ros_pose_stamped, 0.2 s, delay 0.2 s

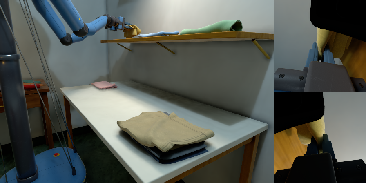R 761 92 511, 98 0 -18, 18 0 98, 14. L 761 218 511, 98 0 -18, -18 0 -98, 14. Base. Camera -46 -1278 350, 52 82 -25, 84 -54 0
right_pose: {position: {x: 0.7607, y: 0.0923, z: 0.5107}, orientation: {x: 0.544, y: 0.544, z: 0.451, w: 0.452}}
right_gripper: {position: 0.0144}
left_pose: {position: {x: 0.7606, y: 0.2184, z: 0.5107}, orientation: {x: -0.542, y: 0.542, z: -0.453, w: 0.455}}
left_gripper: {position: 0.0145}
base: {forward: 0.0000, left: 0.0000, turn_left: 0.000}

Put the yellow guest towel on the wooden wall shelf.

right_pose: {position: {x: 0.7818, y: 0.0917, z: 0.4964}, orientation: {x: 0.542, y: 0.545, z: 0.452, w: 0.452}}
right_gripper: {position: 0.0110}
left_pose: {position: {x: 0.7820, y: 0.2180, z: 0.4963}, orientation: {x: -0.544, y: 0.543, z: -0.452, w: 0.453}}
left_gripper: {position: 0.0108}
